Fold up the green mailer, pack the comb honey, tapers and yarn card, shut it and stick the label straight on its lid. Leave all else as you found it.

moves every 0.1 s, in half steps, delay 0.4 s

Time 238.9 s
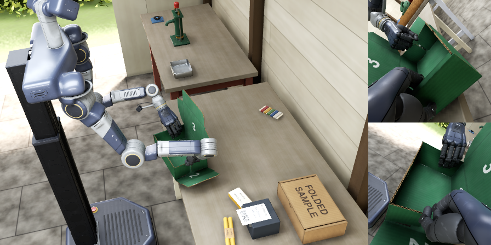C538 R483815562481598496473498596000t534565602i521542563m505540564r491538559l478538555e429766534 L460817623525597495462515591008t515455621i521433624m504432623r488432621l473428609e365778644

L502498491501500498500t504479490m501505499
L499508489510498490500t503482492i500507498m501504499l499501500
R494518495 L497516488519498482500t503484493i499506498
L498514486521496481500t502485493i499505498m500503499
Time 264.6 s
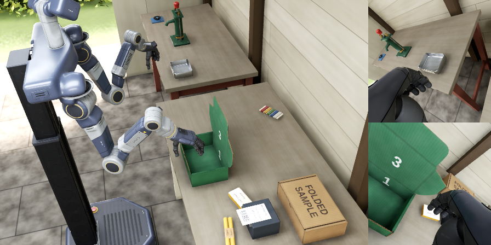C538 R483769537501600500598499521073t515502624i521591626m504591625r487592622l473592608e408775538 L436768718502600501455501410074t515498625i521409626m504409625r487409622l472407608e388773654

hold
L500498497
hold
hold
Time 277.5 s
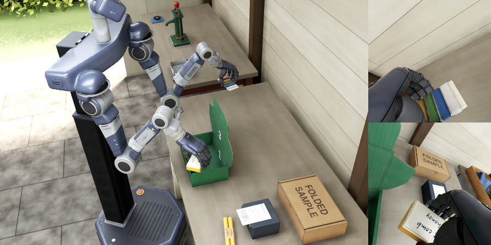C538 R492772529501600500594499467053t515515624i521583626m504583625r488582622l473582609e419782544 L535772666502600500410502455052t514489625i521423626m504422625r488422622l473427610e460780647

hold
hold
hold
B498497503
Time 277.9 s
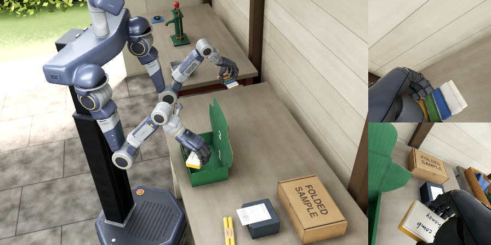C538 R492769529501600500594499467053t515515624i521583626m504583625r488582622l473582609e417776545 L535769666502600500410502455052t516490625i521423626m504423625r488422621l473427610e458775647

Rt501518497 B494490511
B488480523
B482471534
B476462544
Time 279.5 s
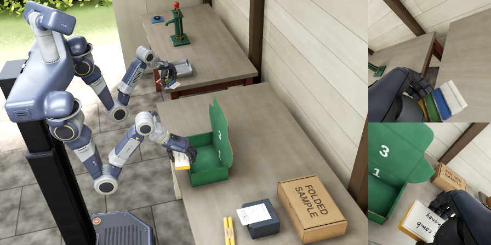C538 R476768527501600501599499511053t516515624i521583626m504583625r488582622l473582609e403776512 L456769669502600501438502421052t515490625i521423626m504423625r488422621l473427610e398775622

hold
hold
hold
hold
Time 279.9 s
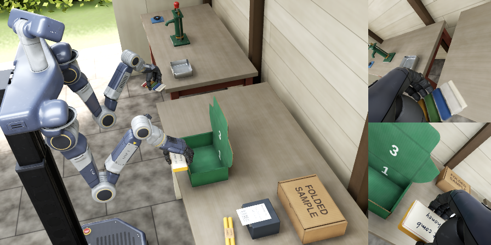C538 R473769525501600501598499520053t516515624i521583626m504583625r488582622l473582609e402776503 L441769665502600501446502416052t515490625i521423626m504422625r488422621l473427610e385775611

hold
hold
hold
hold
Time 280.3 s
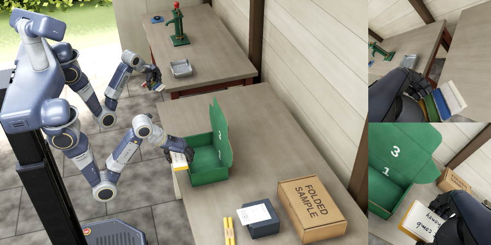C538 R474769527501600500598499520053t516515624i521583626m504583625r488582622l473582609e402776502 L441769666501600501446501416052t515490625i521423626m504422625r488422621l473427610e384775611

hold
R501500506 L501502496500502500500
R515514532t499517497m501495499 L521514481500514500500
R530530562 L543528463500528500500
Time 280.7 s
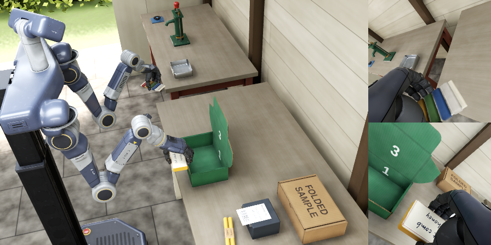C538 R474769526501600501598499520053t516515624i521583626m504583625r488582622l473582609e402776502 L441769666501600501446502416052t515490625i521423626m504422625r488422621l473427610e384775611

R537538578 L553534456500534500500t501481498m501506499
R539538582 L555536454500534500500
R539536582 L553534453501534498500
R537536581 L553534453501534498500
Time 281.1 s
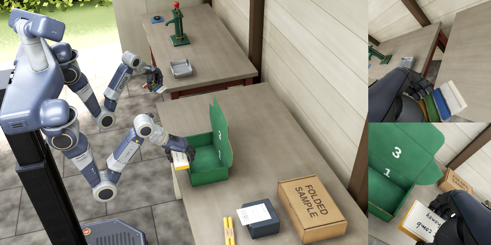C538 R476771531501600501598499520053t516515624i521583626m504583625r488582622l473582609e402776503 L444771663501600501440502420052t515490625i521423626m504422625r488422621l473427610e383775610

R536536580 L552534454501534498500
R539536580 L552534454500534500500
R539538580 L553534453500534500500
R539538580 L555534454501534498500
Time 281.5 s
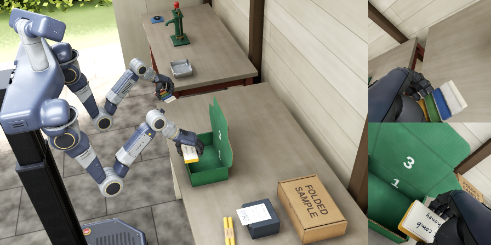C538 R485780549500600500598500520053t515515624i521583626m504583625r488582622l473582609e407775506 L456779653501600501421502438052t515490625i521423626m505422625r488422622l473427610e381776608

R535544574 L552534454501534498500
R532554566 L549530458500532500500
R521572545 L530518473500520500500
R511586522
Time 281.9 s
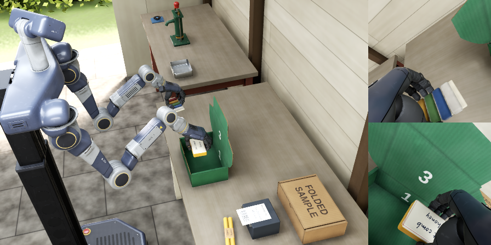C538 R494789567500600500598500520053t515515624i521583626m504583625r488582622l473582609e414771512 L469787643501600501408501461052t515490625i521423626m505422625r488422622l473427610e382776608

R502596504
R498594499
R497578498
R498554499t500513498i499493499m500496499r500498500
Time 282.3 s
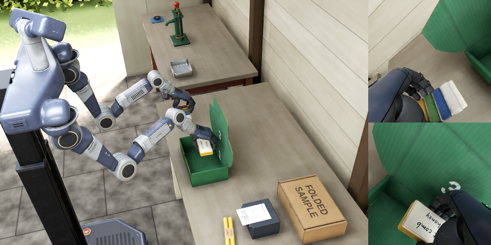C538 R500803579500600500598500520053t515515624i521583626m504583625r488582622l473582609e419767519 L477793637501600501402501478052t515490625i521423626m505422625r488422622l473427610e385775609

R500528497t500504500i500498500m500499500r500499500
Rt500499500i500501500m500501500r500501500l500501500 L498498499
Rt500498500i500502500m500502500r500502500l500503500
Rt500497500i500503500m500504500r500504500
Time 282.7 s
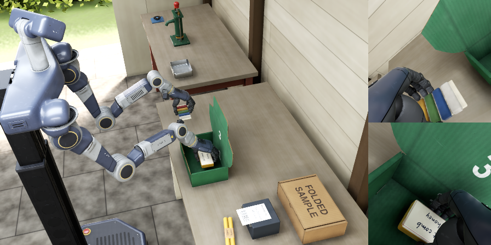C538 R500821580501600500598499520053t515515624i521583626m504583625r488582622l473582609e417768519 L477793637501600501402502478052t515490625i521423626m505422625r488422622l473427610e384775609

Rt500496500i500504500m500505500r500505500l500504500
Rt500492500i500505500m500505500r500505500l500504500
R498500499500498500500i500503500m500502500
Rm500501500r500502500
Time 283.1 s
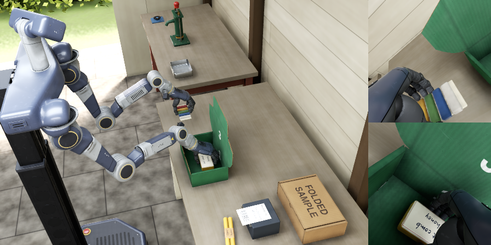C538 R500824579501600501598499520057t516512624i521585625m504584625r487584622l473584609e417768519 L477793637501600501402502478052t515490625i521423626m505422625r488422622l473427610e384775609

R498498499500500500500l500503499
hold
hold
hold
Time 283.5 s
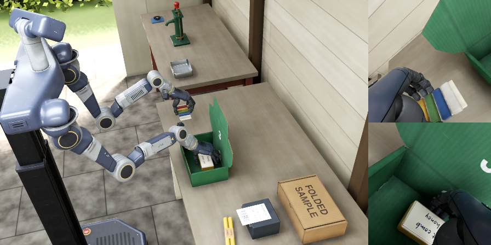C538 R500824579501600500598499521070t516504624i521589625m504589625r487590622l473589609e417768518 L477793637501600501402502478052t515490625i521423626m505422625r488422622l473427610e385775609

hold
R498498496 L500498497
hold
L501498498
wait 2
R500452497
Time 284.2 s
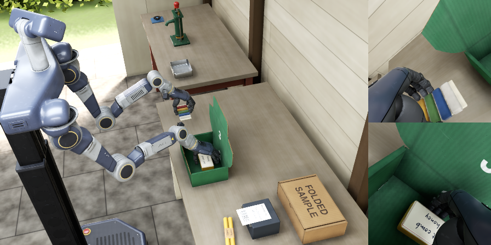C538 R500824579501600500598499521070t516504624i521589625m504589625r487590622l473592608e417768518 L477793637501600501402502478052t515490625i521423626m505422625r488422622l473427610e385775609

R500404497
R499384494 L497498498
R497390488500502500500 L499498492
R500406459500504500500 L510500462
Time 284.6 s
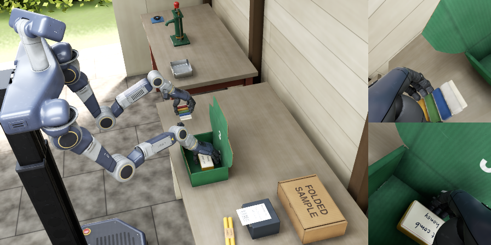C538 R500824579501600500598499521070t516504624i521589625m504589625r487590622l473592608e417768518 L478793637501600501402502478052t515490625i521423626m505422625r488422622l473427610e385775609

R505430427499506502500 L522502431
R508462401499506502500 L529502413
R508482391500506500500t499504500i500496500m500496500r500496500l500494501 L532500413t502481497i499509498
R506492387500506500500t499505500i500495500m500495500r500495500l500493501 L532500413
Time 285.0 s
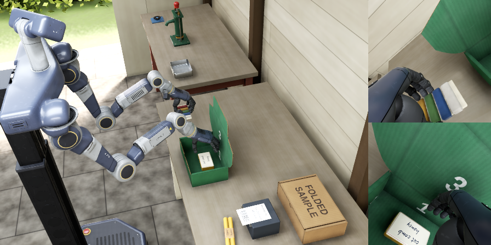C538 R500802578501600501598498520070t516504624i521589625m504589625r487590622l473592608e418767518 L478793636501600501402502478052t515490625i521423626m505422625r488422622l473427610e385775609

R506494387499506502500t500505500m500495500r500495500l500494501 L530502414
R509496389499506502500t500504500i500495500m500495500r500495500l499497500 L529502416
R512500389500506500500t500504500m500496500 L528502414
R513504390500506500500i500499500m500499500 L528500414497500500500t499481498i499510499m500506499
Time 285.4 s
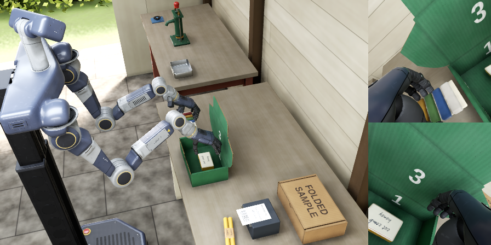C538 R502791556501600501599499515066t515506624i521587625m504587625r487588622l473588609e414771510 L485794617501600501402501478052t516489625i521422625m505422625r488422622l473427610e388774605

R515504389500506500500t500509500i500496500m500498500 L529502416
R515504389500506500500t500501500i500499500m500499500 L528504417
R515506392499506502500t500506500i500495500m500497500 L527512422500500500500
R515506392499506502500t500497500i500501500m499500500 L521534435
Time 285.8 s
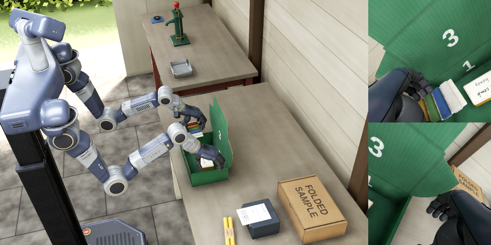C538 R504791535501600500599499511056t515510624i521582625m504582625r487582622l472583609e412773505 L491794601501600501402501478052t517489624i521422625m505422625r488422622l473427610e392772602

R515506392500506500500m500501500 L515560456
R515510392498506499500m500501500 L506578479
R514520399498506499500 L499582494t498482498i500510499
R509548425500506500500 L497568500
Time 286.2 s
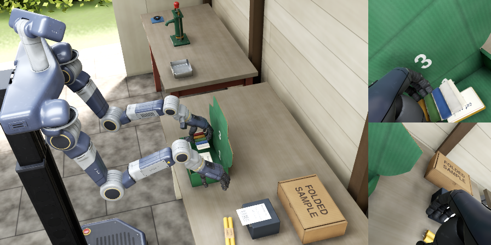C538 R508793510500600500600500507049t515515624i521579626m504580625r487582622l472583609e411773500 L497796583500600500402501478052t516489624i520422625m504422625r488422622l473427610e399768597

R502572456 L498546503t499486499i500508499m500505499
R499554482498502499500 L498524503500500500500t500495500i500502500m500502500r500501500
Lt501500500i500499500m500499500r500499500l500499500
Lt501501500i500497500m500498500r500498500l500497500
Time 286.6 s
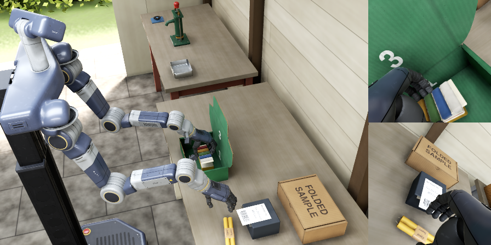C538 R512796487500600500600500503052t515513624i521581625m504581625r487582622l472583609e414772495 L500812577500600500402500478052t516489624i520422625m504422626r488422622l473427610e399768595

R498498503 Lt501502500i500496500m500496500r500496500l500496500
Lt501504500i500496500m500496500r500495500l500495500
Lt500506500i500492500m500491500r500491500l500488500
Lt499503500m500490500l500489500
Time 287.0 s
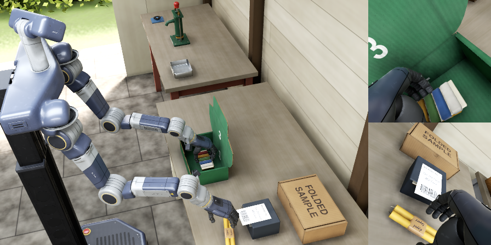C538 R513806481500600500600500501053t515513624i521581625m504581625r487582622l472583609e413772495 L500818577500600500402500478054t515491624i520422626m504422626r488422622l473427610e398768595

Lm500493500r500495500l500493499
Lm500499500l500496499
hold
hold
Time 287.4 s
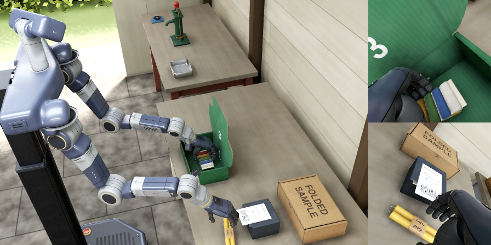C538 R513806481500600500600500501053t515513624i521581625m504581625r487582622l472583609e413772495 L500818577500600500402500478064t516495624i521416626m504416626r488416622l473418610e398768595

hold
hold
R498498503 L498498503
hold
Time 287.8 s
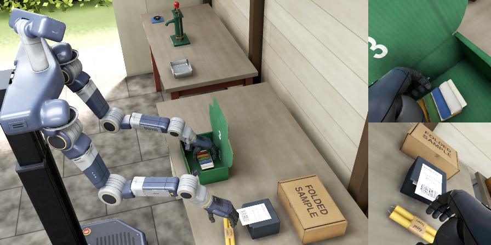C538 R513806481500600500600500501053t515513624i521581625m504581625r487582622l472583609e413772495 L500818577500600500402500478070t515496624i521412626m504410626r487411622l473410609e398768595

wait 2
R503524474 L496452502
R509548451 L496408502
R510552462 L497392507500502500500
R508544486500500500500 L493402512500506500500
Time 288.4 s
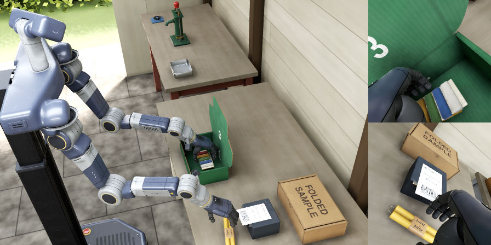C538 R512806481500600500600500501053t515513624i521581625m504581625r487582622l472583609e413772495 L500818577500600500402500478070t515496624i521412626m504411626r487411622l473409609e398768596

R508536499 L489430520503518500500
R510528503 L488460524506530499500
R512524504 L487480528506536499500
R510522503t500504500i500496500m500496500r500496500l500496500 L485486529504538498500t500496500i500503500m500504500r500504500l500504500
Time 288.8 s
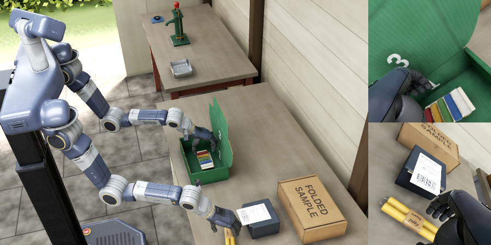C538 R514814474500600500600500501053t515513624i521581625m504581625r487582622l472583609e414771493 L499803578500600500402501478070t515496624i521412626m504411626r487411622l473409609e399768596

R509516502t500505500i500495500m500495500r500495500l500495500 L483490530504538498500t500488500i500511500m500512500r500512500l500512500
R506508499t500505500i500495500m500495500r500495500l500495500 L485492532506538499500m500512500r500512500
R502502501t500504500i500495500m500495500r500495500l500495500 L485494532506538499500t500489500i500511500m500512500r500512500l499507499
R497498500t500504500i500495500m500495500r500495500l500495500 L484496533506538499500t500490500i500507500m500506500r500505500l499503500
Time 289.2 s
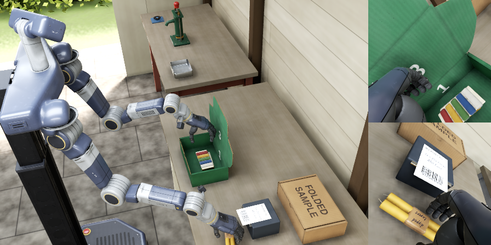C538 R517822474500600500600500501052t515513624i521581625m504581625r487582622l472583609e417770492 L497792583502600504400502501070t515496624i521412626m504411626r488411622l473410609e398769600

R492486501t500504500i500495500m500495500r500495500l500495500 L484496533504538498500t500492500i500506500m500506500r500505500l500505500
R484472500t500504500i500494500m500495500r500495500l500495500 L485496534504538498500t499497500i500505500m500504500r500504500
R472444500500498500500t500505500i500494500m500495500r500495500l500495500 L485496534507536498500i500502500m500502500l500504500
R463416501500494500500t500501500i500498500m500499500r500494500l500494500 L485496534507536498500t500495499i500504499m500503499
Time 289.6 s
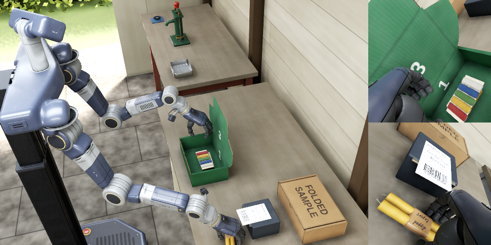C538 R519824474500600500600500501041t515518625i521575626m504575625r487576622l472577609e418769492 L495791589504600506404502526046t515484625i521423626m504424626r488424622l473422609e397770603

R469398503500492500500t500508498i500497499m500499499r500495500 L481498543504532498500t500498500i501501500m500501500
R481398511500490500500t501516496i500492498m500495498r500495500l500497500 L478500557503526500500
R487416538502490501500t501518495i499490497m500494498r500496500l500497500 L473502578i500499500
R487436567502490501500t500498501i500499500m500498500r500497500l500496500 L468500597
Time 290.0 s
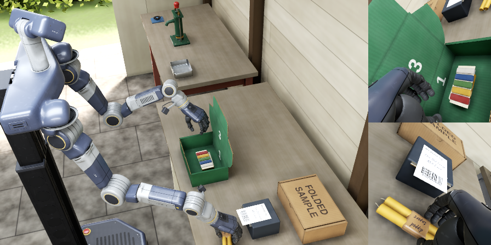C538 R516818474500600500600500501034t515520625i521570626m504569626r487569622l472571609e415771492 L492790596507599509415501552033t515478625i520430626m504430626r488430622l473427609e397770608

R486462591499490502500t499495503i500500502m500497501r500495500l500495500 L465500605500500500500
R486484601499490502500t499495503r500495500l500495500 L463500604
R486494604500488500500t500502501i500497501m500496501r500494500l500495500 L463502604
R487496602500488500500t500505500i500494499m500495500r500494500l500495500 L467500596
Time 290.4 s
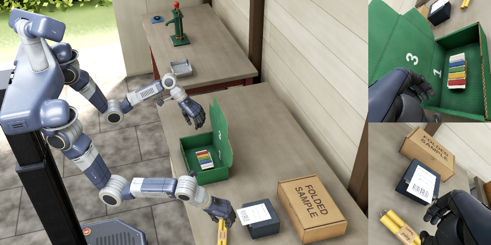C538 R511798477500600500600500508013t516535621i521561624m504565624r487563622l472566609e415771493 L487790608509599510426500567030t515476625i521431626m504431626r488430622l473428609e396769613

R487496602502490501500t500505500i500493499m500495500r500494500l500495500 L478500559
R487498597502492501500t500505500i500494500m500495500l500495500e497502510
R491498559501494498500t500504500i500496500m500495500 L498498499
R496498517t500505500i500495500m500495500
